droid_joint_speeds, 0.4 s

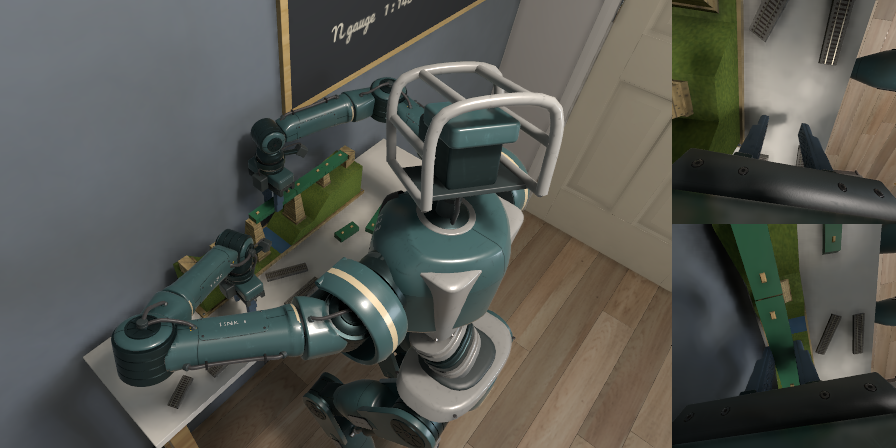R joints 97 9 -94 83 98 -88 -17, 463 22 147, 0 0 -100, -100 0 0, 27. L joints 107 60 -122 130 -95 71 -28, 340 233 58, 0 0 -100, -99 10 0, 42. Torso joints 328. Base. Camera -199 566 1034, 42 -51 -75, -74 -67 3

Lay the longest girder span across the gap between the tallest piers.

[0.02, -0.01, 0.03, -0.01, 0.03, -0.04, 0.00, 0.62, 0.00, 0.01, 0.00, 0.01, 0.00, 0.00, 0.01, 0.62, 0.000, 0.000, 0.000, 0.000]
